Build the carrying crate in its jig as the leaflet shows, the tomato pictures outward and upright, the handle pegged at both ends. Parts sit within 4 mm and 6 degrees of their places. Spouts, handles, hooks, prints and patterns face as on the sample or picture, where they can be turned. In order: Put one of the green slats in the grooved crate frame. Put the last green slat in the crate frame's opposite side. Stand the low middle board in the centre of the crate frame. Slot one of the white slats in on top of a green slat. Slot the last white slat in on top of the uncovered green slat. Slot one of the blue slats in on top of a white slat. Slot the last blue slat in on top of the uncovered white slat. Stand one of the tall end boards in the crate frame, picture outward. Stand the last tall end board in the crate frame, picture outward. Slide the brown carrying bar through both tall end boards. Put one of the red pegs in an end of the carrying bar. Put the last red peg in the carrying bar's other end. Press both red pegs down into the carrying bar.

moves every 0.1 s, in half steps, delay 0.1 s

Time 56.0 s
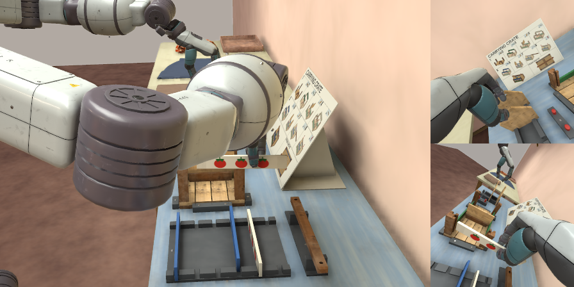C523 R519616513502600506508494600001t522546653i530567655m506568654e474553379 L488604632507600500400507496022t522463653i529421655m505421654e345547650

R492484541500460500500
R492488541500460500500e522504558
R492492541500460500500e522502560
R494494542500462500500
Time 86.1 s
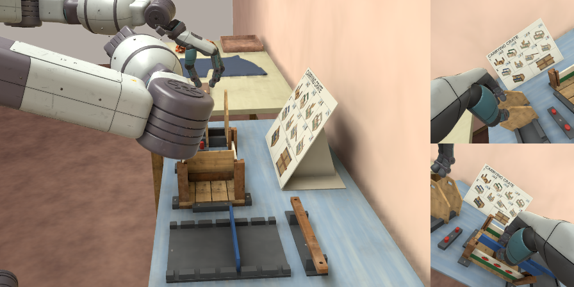C523 R474615563506600501600494505001t522546653i530568654m506568655e479571452 L488604632507600500400507496022t522463653i529421655m505421654e345546650

hold
Rt502515495i499491497m500494497
hold
hold
hold
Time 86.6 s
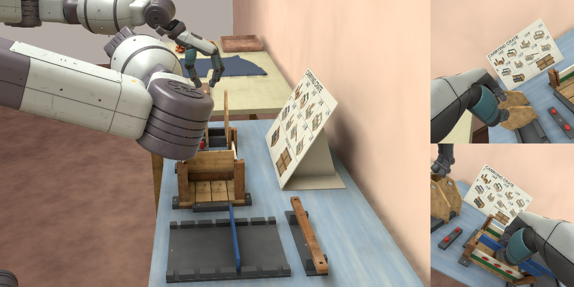C523 R474615563506600501600494505001t522546653i529568654m506568654e479571451 L488604633507600500400507496022t522463653i529421655m505421654e345546650

Rt501515495i500490496
hold
hold
hold
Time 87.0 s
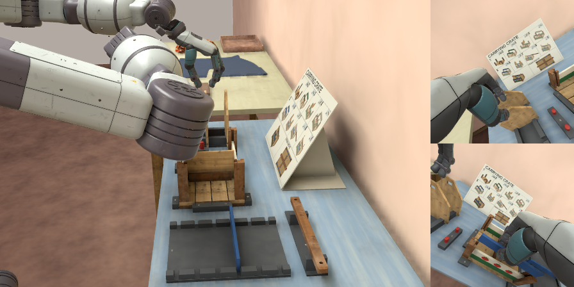C523 R474615562506600501600494505001t522546653i530568654m506568654e479571451 L488604633507600500400507496022t522463653i529421655m505421654e345546650

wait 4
R502506501497498501500
R502514501494496501500
R502518501
R500516500497498501500
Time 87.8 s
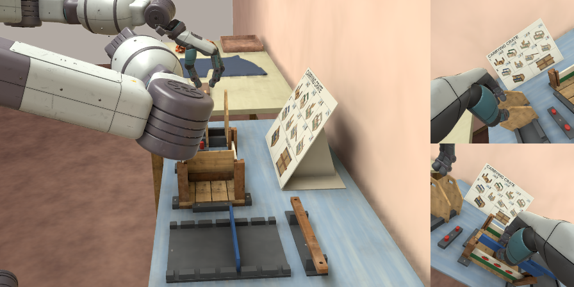C523 R474616563505600499600495506001t522546653i530568654m506568654e479571452 L488604632507600500400507496022t522463653i529421655m505421654e345546650

R500514500
R500514500
R500514500
R500514500
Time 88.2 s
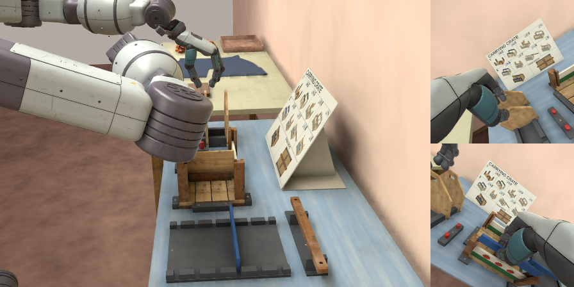C523 R474620563505600498600495507001t522546653i530568654m506568654e479573451 L488604632507600500400507496022t522463653i529421655m505421654e345546650

hold
hold
hold
hold
hold
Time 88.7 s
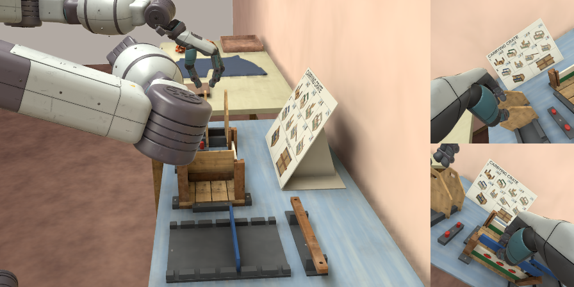C523 R475621563505600498600495507001t522546653i530568654m506568654e478573451 L488604633507600500400507496022t522463653i529421655m505421654e345546650

R500512500
R500524500e498506496
R500528500e498508496
R500522500e498506496
R500520500e498508496
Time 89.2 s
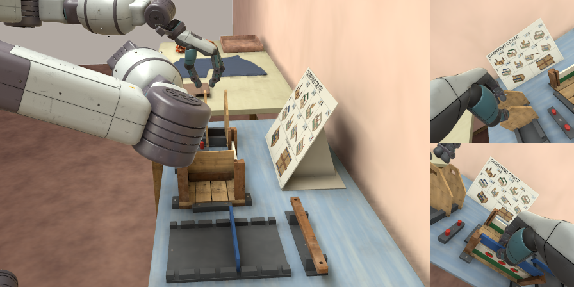C523 R475625563505600498600495507001t522546653i530568654m506568654e478574451 L488604633507600500400507496022t522463653i529421655m505421654e345546650

R500514500
R500508500
R500502500
hold
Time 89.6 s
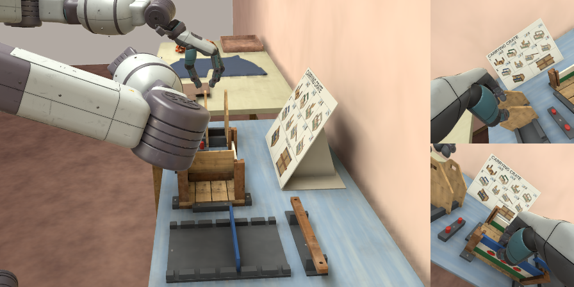C523 R475628562505600498600495507001t522546653i530568654m506568654e477576451 L488604633507600500400507496022t522463653i529421655m505421654e345546650

hold
Rt501508498i500495498m500497499
R500498500t499500500i500499500m500499500
Rt500499500i500501500m500501500
hold
Rt500500499i500501500m500501500
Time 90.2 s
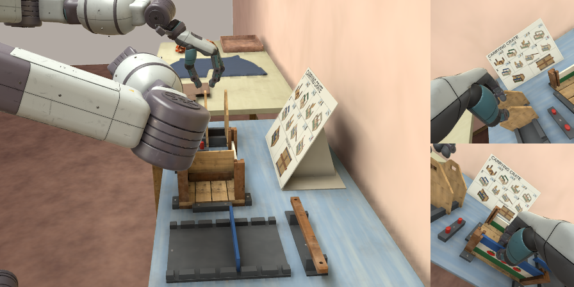C523 R474628562505600498600495507004t522544653i530569655m505569655e477575451 L488604633507600500400507496022t522463653i529421655m505421654e345546650

R500498500t500499500i500501500m500502500
R500484500t500495500i500506500m500506500
R500470500t500492500i500508500m500509500
R503458495t500494500
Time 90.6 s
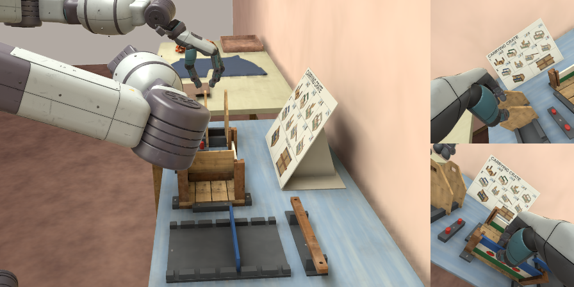C523 R475626563505600498600495507011t522541653i530572655m506572655e478575451 L488604633507600500400507496022t522463653i529421655m505421654e345546650

R506456487t500498500e512476489
R515466462e515478462
R526482438e515486433
R538496414502502501500e513492408
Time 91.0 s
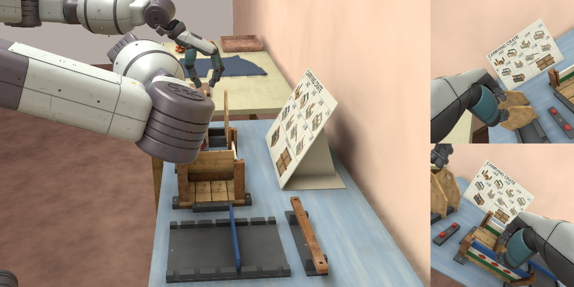C523 R477618558505600498600495507020t522538653i530578655m505578655e480571448 L488604633507600500400507496022t522463653i529421655m505421654e345546650

R541498405e509488396
R543498399501502498500e504488390
R542498401502504497500e498488388
R542504401e493488387
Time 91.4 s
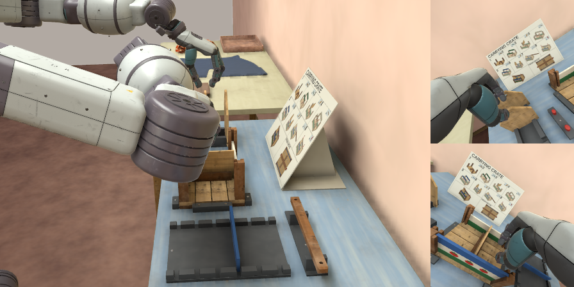C523 R485617538506600500600494506020t522538653i530578655m505578655e482569427 L488604632507600500400507496022t522463653i529421655m505421654e345546650

R544508402e489486390
R544520402e483488392
R541532405e476492395
R539540408e470494401
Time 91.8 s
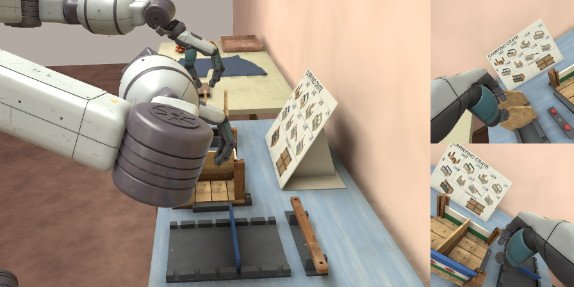C523 R494620518506600500600494505020t522538653i530578655m505578655e480566404 L488604633507600500400507496022t522463653i529421655m505421654e345546651

R538544410e467494406
R539544413e465494412
R535544418e465494419
R529540435e470496440
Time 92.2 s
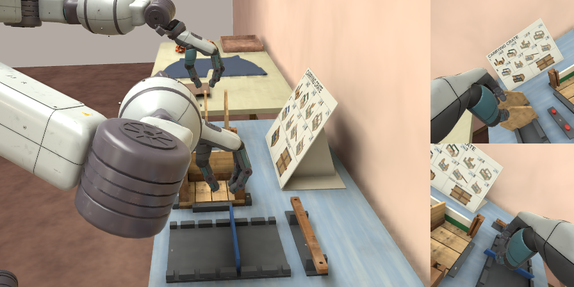C523 R502629499506600500600494505020t522538653i530578655m505578655e473565385 L488604632507600500400507496022t522463653i529421655m505421654e345546650

R521538454e477500458
R511536476e487508480
R505532489e493510493
hold
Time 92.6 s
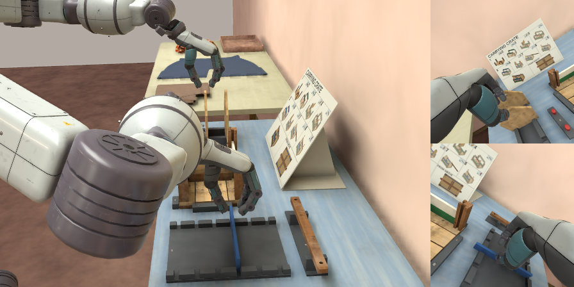C523 R506638491506600500600494505020t522538653i530578655m505578655e468566375 L488604632507600500400507496022t522463653i529421655m505421654e345546651

R500506500
hold
hold
hold
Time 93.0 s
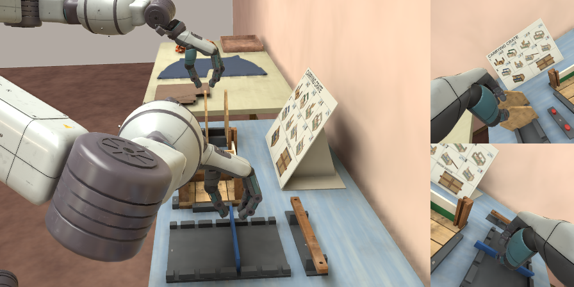C523 R506639491506600500600494505020t522538653i530578655m505578655e468566375 L488604633507600500400507496022t522463653i529421655m505421654e345546651

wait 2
R500512500
R502524501
R502532501
R502530501
R500530500
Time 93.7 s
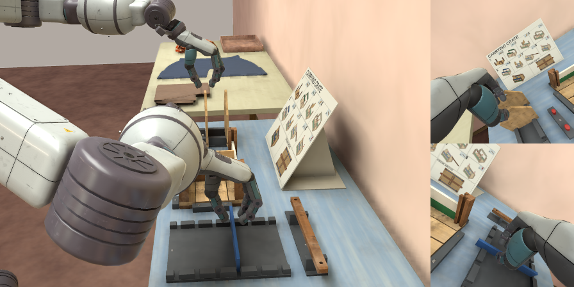C523 R506642491506600500600494505020t522538653i530578655m505578655e467568376 L488604632507600500400507496022t522463653i529421655m505421654e345546650

R498526499
R501514498
hold
R500500500
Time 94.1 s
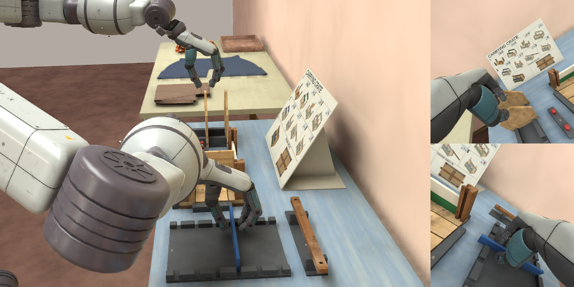C523 R506647491506600500600494505020t522538653i530578655m505578655e466571376 L488604632507600500400507496022t522463653i529421655m505421654e345546650

hold
Rt500502500i500498500m500497500
Rt500505500i500495500m500494500
Ri500495500
Rt500504500i500494500m500494500
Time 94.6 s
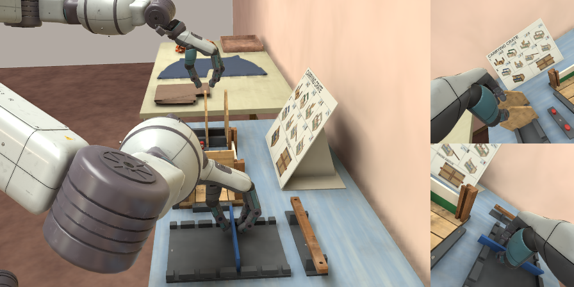C523 R506647491506600500600494505012t522542653i530574655m505574655e466571376 L488604633507600500400507496022t522463653i529421655m505421654e345546650

Rt500504500i500494500m500494500
Ri500494500m500494500
Rt500504500i500494499m500494499
Rt500502499i500498499m500498499
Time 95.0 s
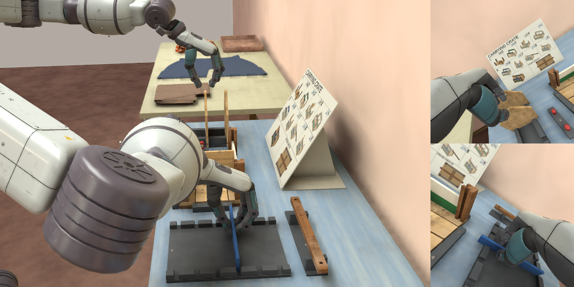C523 R506647491506600500600494505004t522544653i530569655m505569655e466571376 L488604633507600500400507496022t522463653i529421655m505421654e345546650

Rt501509497i500495498m501498498
Rt501515495i499492497m501496498
Rt501516494i499490496m501495497
Rm500494497
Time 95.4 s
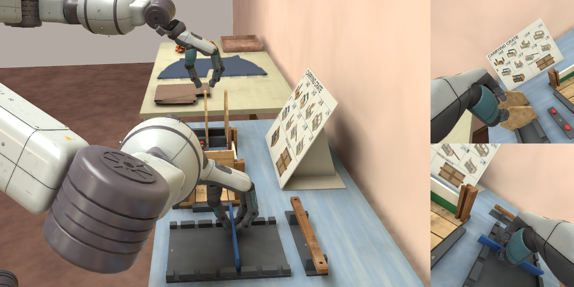C523 R506647491506600500600494505002t522545653i530568655m506568655e466571376 L488604633507600500400507496022t522463653i529421655m505421654e345546650

Rt501515495i500490496
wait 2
R500484500501500498500e504488498
R500466500e506480494
R502450501e506476494
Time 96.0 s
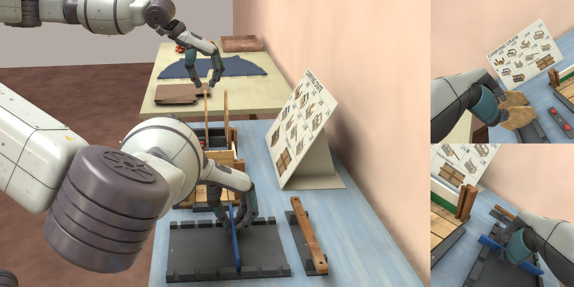C523 R506647491507600500600493505001t522546652i530567654m506568654e467570376 L488604633507600500400507496022t522463653i529421655m505421654e345546651

R499446504e507480497
R501436517e515478510
R500426529e522476522
R502412540e529470532
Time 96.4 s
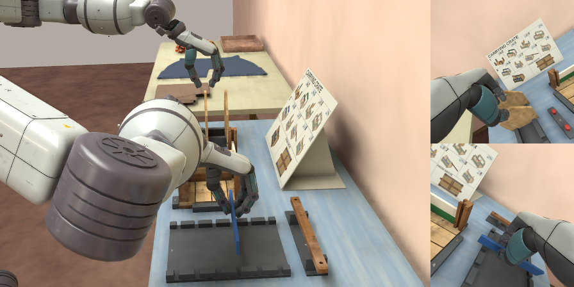C523 R506633493507600501600493505001t522546652i530567654m506568654e470564377 L488604632507600500400507496022t522463653i529421655m505421654e345546650

R502406547e533468541
R503418564e537478563
R504438584e540488584
R506466600e539500600
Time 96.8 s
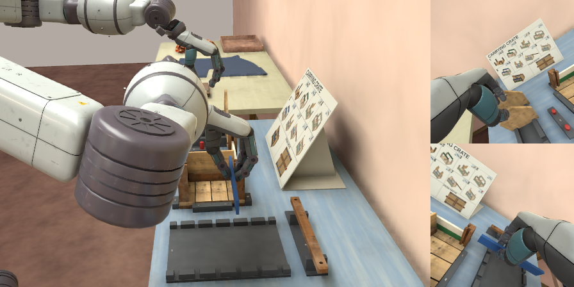C523 R506617502507600501600493504001t522546652i530567654m506568654e475560384 L488604632507600500400507496022t522463653i529421655m505421654e345546650

R506484607e534506609
R505494611e529510613
R505496611e523508614
R505496611e517506612
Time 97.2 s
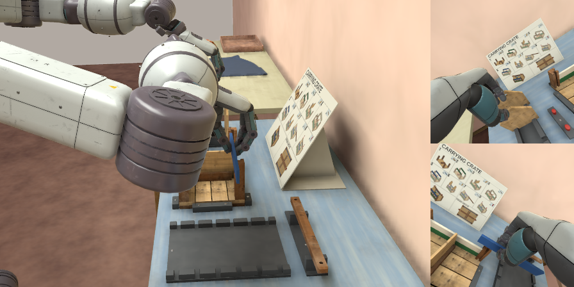C523 R508613523507600500600493505001t522546652i530567654m506568654e482561406 L488604633507600500400506496022t522463653i529421655m505421654e345546650

R505494611e512502609
R504494610e506502610
R503496608e501500606
R504498596e497500594
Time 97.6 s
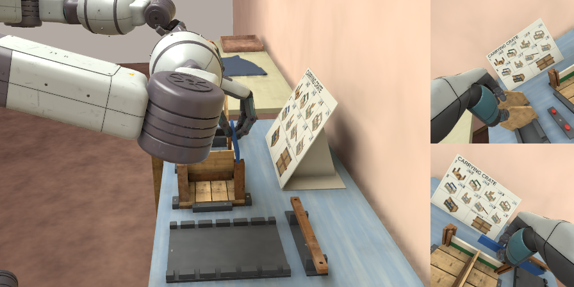C523 R509612549506600500600494504001t522546652i530567654m506568654e485561435 L488604633506600500400506496022t522463653i529421655m505421654e345546650

R505502580e495500576
R503512550
R502518526
R501518506
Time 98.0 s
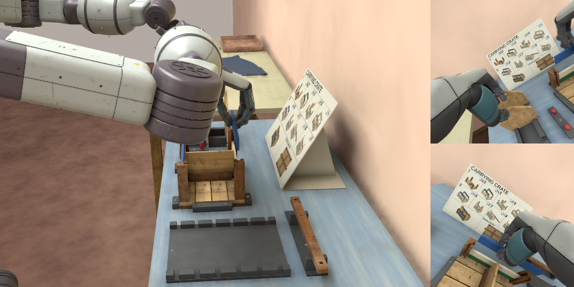C523 R509612563507600500600493505001t522546652i530567654m506568654e484561446 L488604633507600500400507496022t522463653i529421655m505421654e345546650

hold
R501502498501500498500
R500500500
Rt503515495
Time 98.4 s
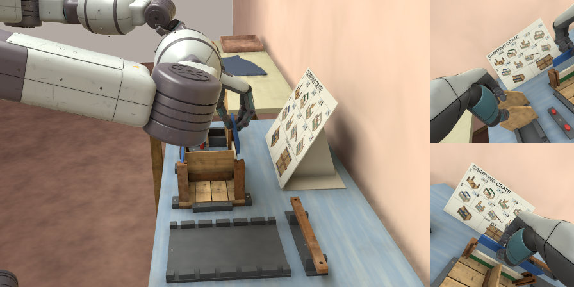C523 R509614564508600501600492504001t522546652i530567654m506568654e483563446 L488604632507600500400507496022t522463653i529421655m505421654e345546650

Ri500492497
hold
Rt502515495
Rt501515495i499491497
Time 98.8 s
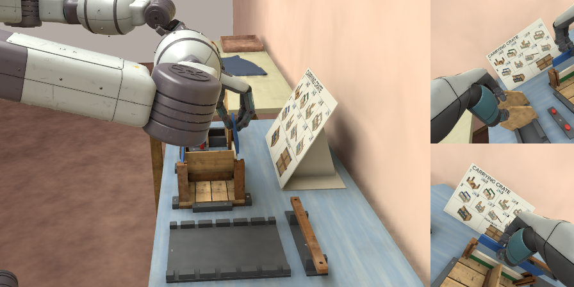C523 R509614564508600501600492504001t522546652i530567654m506568654e483563446 L488604633507600500400507496022t522463653i529421655m505421654e345546650

hold
hold
hold
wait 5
R500508500500498500500
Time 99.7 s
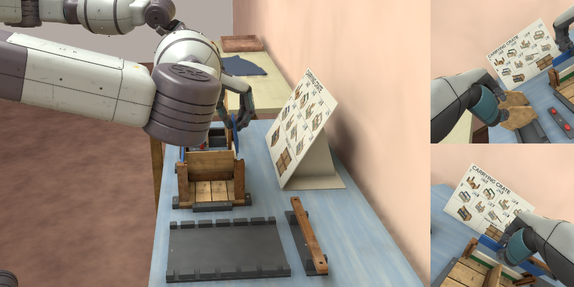C523 R509614564508600501600492504001t522546652i530568655m506568654e483563446 L488604633507600500400507496022t522463653i529421655m505421654e345546650

R501516498503496499500
R499520497
R500516500
R500512500
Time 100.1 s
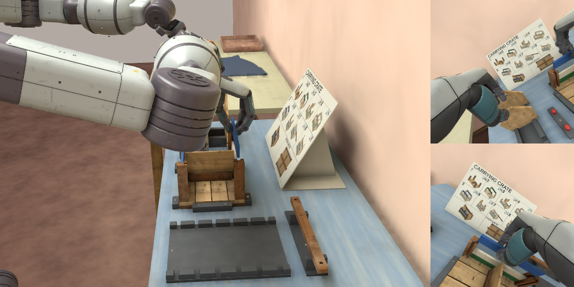C523 R509618564508600502599492506001t522546652i530568655m506568654e483564445 L488604632507600500400507496022t522463653i529421655m505421654e345546650

R500512500
R500514500
R500514500
hold
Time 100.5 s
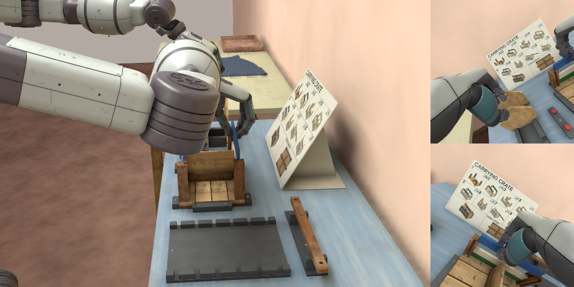C523 R509621564508600502599492506001t522546652i530568655m506568654e482566445 L488604633507600500400507496022t522463653i529421655m505421654e345546650

hold
hold
hold
hold
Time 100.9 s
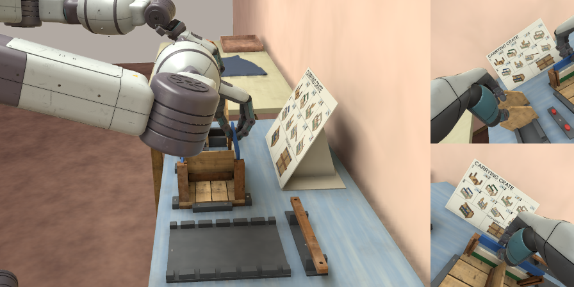C523 R509621564508600502599492506001t522546652i530568655m506568654e482567445 L488604633507600500400507496022t522463653i529421655m505421654e345546650

R500512500e502498501
R500524500
R500528500
R500522500
R500518500
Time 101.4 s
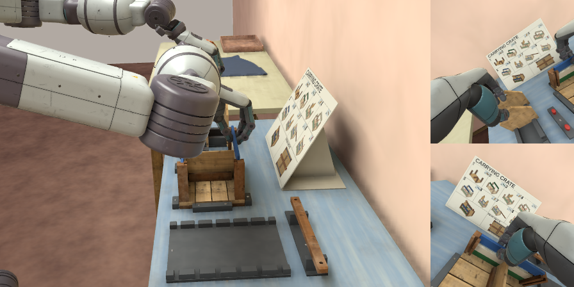C523 R509625564508600502599492506001t522546652i530568655m506568654e482568445 L488604633507600500400507496022t522463653i529421655m505421654e345546651

R500514500
R500508500
hold
hold
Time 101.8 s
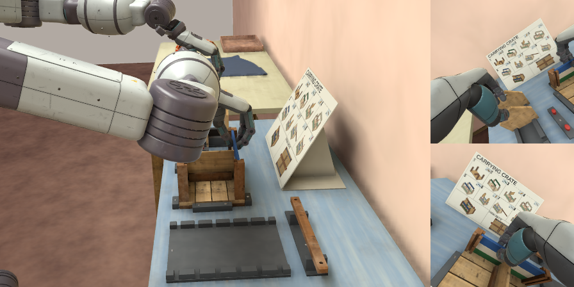C523 R509628564508600502599492506001t522546652i530568655m506568654e481569445 L488604633507600500400507496022t522463653i529421655m505421654e345546651

L500512500
L501524503
L501532503
L501530503
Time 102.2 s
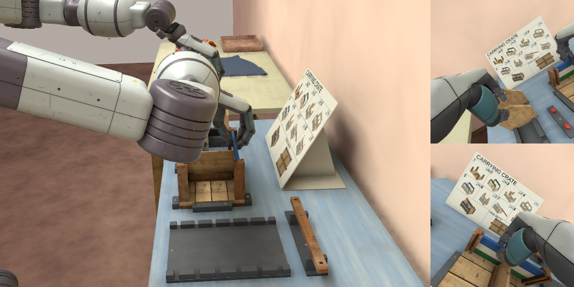C523 R509628564508600502599492506001t522546652i530568655m506568654e481569445 L488608633506600500400506496022t522463653i529421655m505421654e346548650

L500528500
L500524500
L500516500
hold
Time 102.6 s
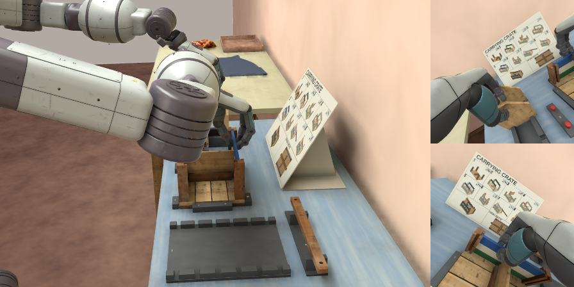C523 R509628564508600502599492506001t522546652i530568655m506568654e481569445 L488612633507600500400506496022t522463653i529421655m505421654e346549650

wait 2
Lt500497500i500504500m500503500
Lt500496500i500506500m500504500
Lt500496500m500504500
Lt500496500i500506499m500504500
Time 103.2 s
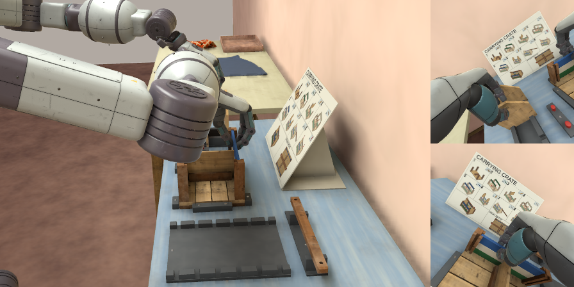C523 R509628564508600502599492506001t522546652i530568655m506568654e481569445 L488613633507600500400507496017t522461653i529424655m505423654e346549650

Lt500497500i500506499m500504500
Lt500497500i500505500m500504500
Lt499497500i500504500m500505500
Lt499496500i500504500m500505500
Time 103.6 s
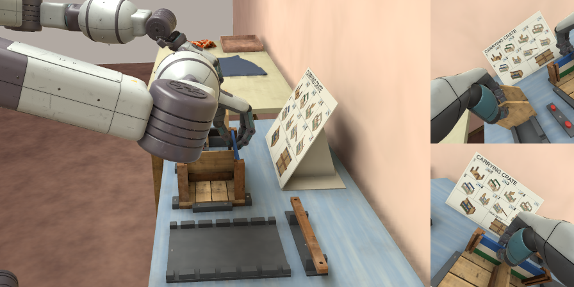C523 R509628564508600502599492506001t522546652i530568655m506568654e481569445 L488613633507600500400507496008t522457653i529431654m505428654e346549650

Lt500501500i501500500m500505500
Li500499500m500505500
Lt500495499i500503499m501500500
Lt501487497i499507498m501501499
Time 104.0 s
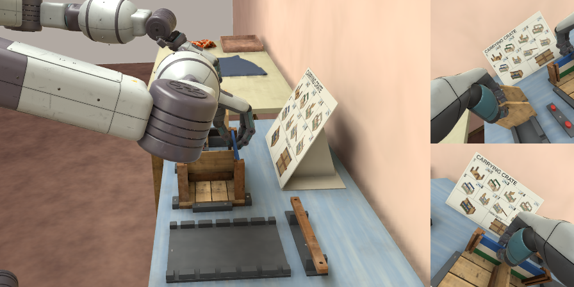C523 R509628564508600502599492506001t522546652i530568655m506568654e481569445 L488613633507600500400507496005t522458653i530432655m505433655e346549650

Lt501481495i500511496m501502498
Li500511496m500504498
Li500512495m500506497
hold
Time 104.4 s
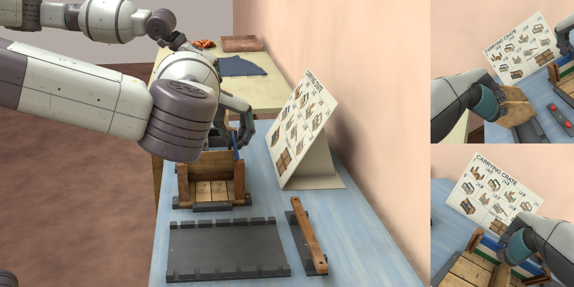C523 R509628564508600502599492506001t522546652i530568655m506568654e481569445 L488613633507600500400507496002t522454653i530433655m506432655e346549650

hold
Rt501507498i500495499m500497499 L500482500
R500498500t499500500i500499500m500499500 L500464500
Rt500499500i500501500m500501500 L500448500
L499444497
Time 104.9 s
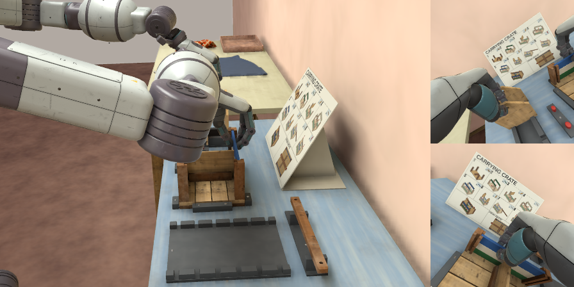C523 R510628564508600502599492506003t522545653i530568655m505568655e481569445 L488609633507600500400507496001t521454653i530433654m506432654e345548650

Rt500500499i500501499m500501499 L500444486502506501500
R500498500t500499500i500501500m500502500 L503446471502512501500
R500484500t500495500i500506500m500506500 L502450446500522500500e512486501
R501466498t500490500i500511500m500510500 L504450426500532500500e519484501
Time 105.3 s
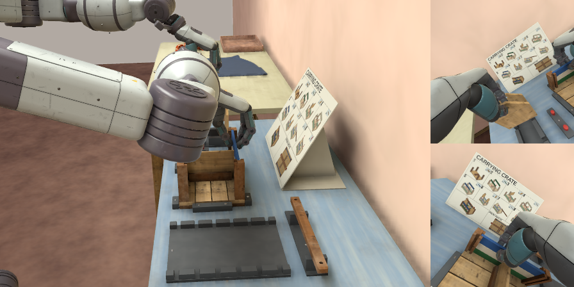C523 R509627564508600502599492506006t522543652i530570655m505569654e481569445 L488598630506600501400506500001t521455653i530433654m506432654e346546651

R503454492t500488501i500513500m500512500 L502448410500538500500e524492499
R506456480t500490500i500511500m500511500 L501450407500538500500e531500497
R518468452 L503450406500540500500e537498495
R531484424t500499500 L504448407500540500500
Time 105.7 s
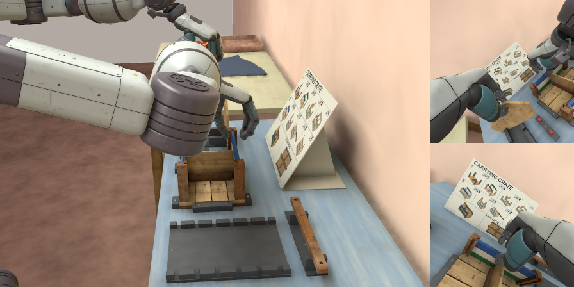C523 R510620562508600502599492506030t522532653i530582655m505582654e483565443 L488588614507600500403507524001t521455653i530433654m506432654e350544650

R537498400499500502500e506488403 L504456404501540503500
R542498393e504484397 L504464404501540503500t502484494i499511496
R542498389496502502500e499482396 L503478406500540500500
R541500391e493486402 L503490406500540500500
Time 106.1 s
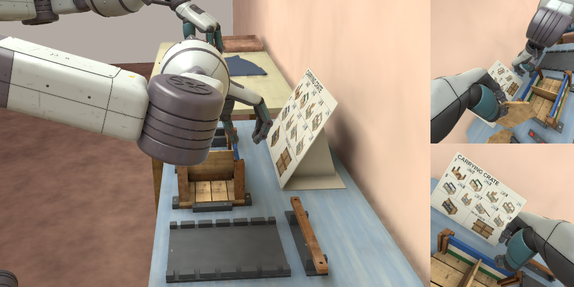C523 R518617541508600502600492506034t522531653i530585655m505585654e484562420 L489578592506600499416506553001t522454653i530433655m506432654e362545648

R541500391496502502500e489486401 L503494406500540500500
R541506391e483488402 L503496406500540500500
R540516392e478492404 L503498406500540500500
R542522393e474492406 L503496406500538500500
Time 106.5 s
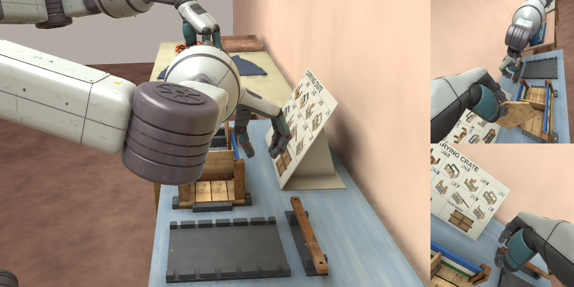C523 R525618521506600499600494505034t522531653i530585655m505585654e482560405 L489577575507600498431506572001t522455653i530433655m506432654e371547646

R539528394e470494408 L503498406499538502500
R540528392e468492411 L501498407499540502500
R542530393e464494416 L501498407500540500500
R541530395e464492421 L501496407500540500500
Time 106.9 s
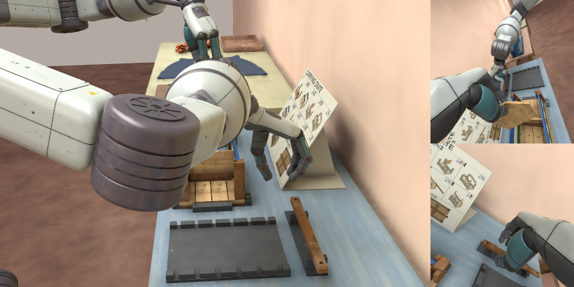C523 R534623499506600499600494505034t522531653i530585655m505585654e476558386 L490577556506600496454506589001t522455653i530433655m506432654e385549640

R540528397e463490425 L504496407498538499500
R537528400e463490432 L503496408498538499500
R532528416e468494447 L502498417500536500500
R523530436e475500462 L502500429500534500500
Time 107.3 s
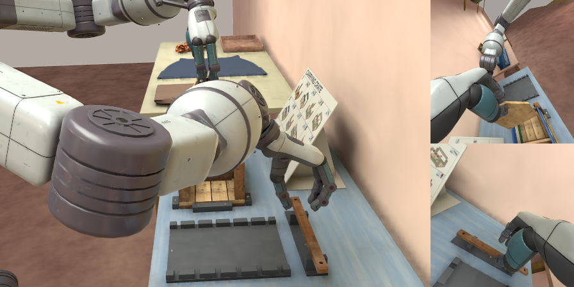C523 R542629478506600499600494505034t522531653i530585655m505585654e469556371 L490576536506600495481506598001t522455653i530433655m506432654e400552632

R513534463e486506481 L501514455500520500500
R506532484 L500522478
R501518498 L499518494
R499506502
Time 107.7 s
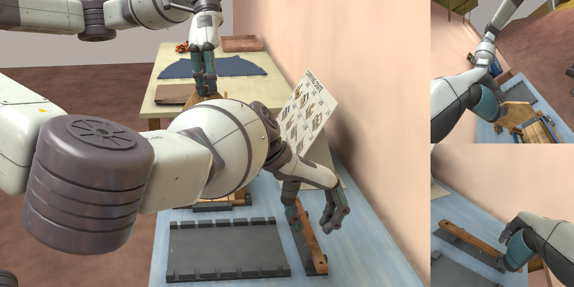C523 R546636468506600499600494505034t522531653i530585655m505585654e465557366 L490579526505600494496506600001t522455653i530433655m506432654e408554625

hold
hold
Lt503484495
Li499509496
